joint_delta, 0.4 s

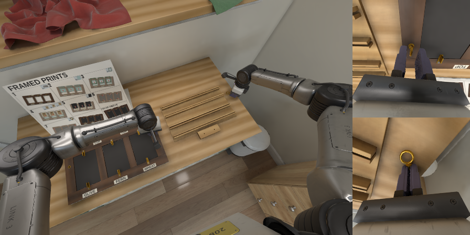R joints 67 58 -97 70 87 -61 153, 529 -499 833, 0 0 -100, 65 -76 0, 2. L joints 73 19 -101 98 72 -76 -104, 454 16 882, 0 0 -100, 12 99 -1, 20. Torso joints 475. Base. Head -20 66. Camera 216 -20 1521, 38 -14 -91, -34 -94 0

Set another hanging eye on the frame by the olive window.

R507507502513497491506498 L494588563623505567537499
